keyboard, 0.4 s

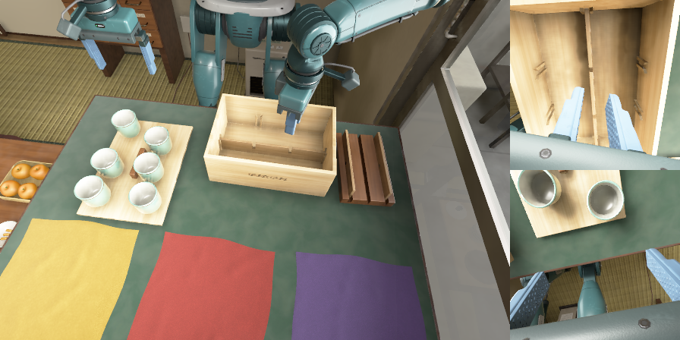R -285 414 529, 0 100 0, -99 0 12, 110. L 93 456 399, 0 100 -1, -42 -1 -91, 26. Base. Camera 1342, 2 85 52, 100 -2 0

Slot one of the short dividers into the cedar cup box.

L> d31 s11 e15 l1
